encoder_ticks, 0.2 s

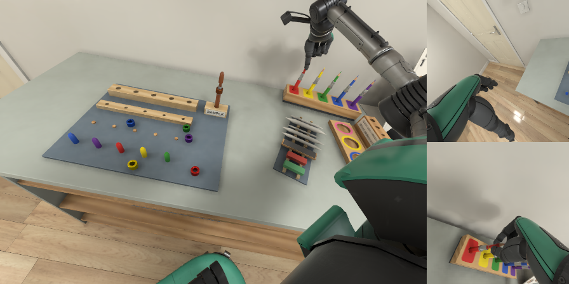R joints 87 78 -59 69 42 -84 42, 498 -709 955, -19 -18 -96, 50 -86 6, 0, tips 16 39 125, 16 57 126, 7 45 65, -10 42 58, -22 41 53. L joints 147 48 -77 81 83 -115 44, 485 287 1289, 0 0 -100, -95 -30 0, 96, tips 15 12 123, 21 -106 124, 4 -106 125, -13 -107 122, -28 -104 102. Torso joints 169. Base. Head -32 39. Camera 166 -46 1207, 50 -42 -76, -52 -84 12
3038,2934,1374,2833,2530,1088,2523,0,16,39,125,16,57,126,7,45,65,-10,42,58,-22,41,53,3719,2594,1170,2969,2994,737,2554,96,15,12,123,21,-106,124,4,-106,125,-13,-107,122,-28,-104,102,169,0,0,2048,1679,2493

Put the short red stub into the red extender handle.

3033,2935,1373,2834,2532,1093,2527,0,16,47,123,18,49,124,6,45,65,-10,41,59,-21,41,53,3719,2594,1170,2969,2994,737,2554,96,15,12,123,21,-106,124,4,-106,125,-13,-107,122,-28,-104,102,169,0,0,2048,1679,2492
